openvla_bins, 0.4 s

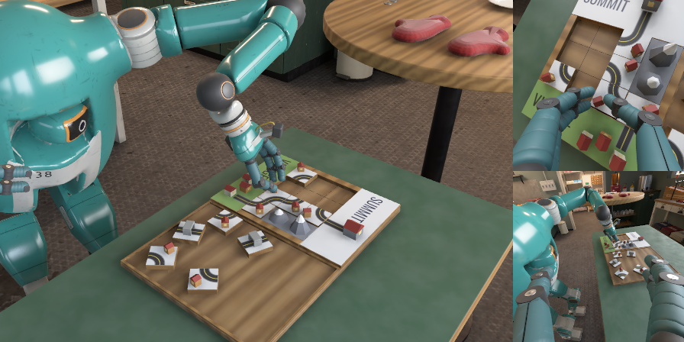R -373 -20 755, 65 -9 75, 71 43 -56, 126, tips 0 -75 146, 12 74 147, -12 74 147. L 36 21 1102, 48 72 51, -28 67 -69, 14, tips 0 16 145, 12 -14 145, -12 -18 147. Base. Camera 679, 1 -83 -55

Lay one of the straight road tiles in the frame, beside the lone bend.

128 128 128 128 128 128 255 128 128 128 128 128 128 128 128 128 97 126 98 127 133 134 62 128 134 128 128 121 129 128 124 128 128 128 128
